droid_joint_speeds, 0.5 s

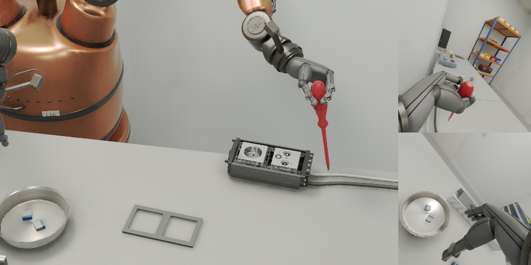R joints -34 57 -3 73 -55 39 67, 595 113 142, 0 0 -100, 100 0 0, 81, tips 13 -10 103, 18 89 104, 3 90 105, -11 90 102. L joints 102 39 64 95 3 -28 28, 428 711 227, 95 12 -29, 12 -99 0, 0, tips 16 -29 103, 21 -45 103, 5 -38 53, -9 -36 47. Torso joints 18. Camera 1452 640 987, -76 -12 -64, -16 99 0

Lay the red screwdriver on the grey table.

[0.00, 0.00, 0.00, 0.01, 0.00, -0.01, 0.01, 0.00, 0.000, 0.000, 0.000, 0.000, 0.000, 0.000, 0.000, 0.000, 0.000, 0.000, 0.000, 0.000, -0.37, -0.12, -0.25, 0.10, 0.70, -0.70, -0.21, 1.00, 0.004, 0.002, 0.002, 0.001, -0.005, 0.002, 0.000, 0.000, 0.000, 0.000, 0.000, 0.000, 0.003]
